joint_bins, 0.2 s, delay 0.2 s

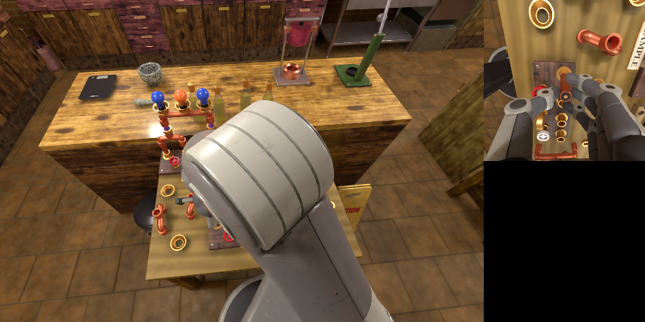R joints -84 32 -13 120 4 31 17, 202 446 153, 3 2 -100, 79 62 4, 18, tips 0 -20 176, 30 10 176, 0 22 179, -30 8 176. Torso joints 843. Base. Head 32 55. Camera 1 195 921, 48 30 -82, 53 -85 0

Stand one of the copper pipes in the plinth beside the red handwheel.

128 129 128 128 128 128 128 6 128 128 128 128 128 128 128 126 127 128 128 128 128 128 128 128 128 128
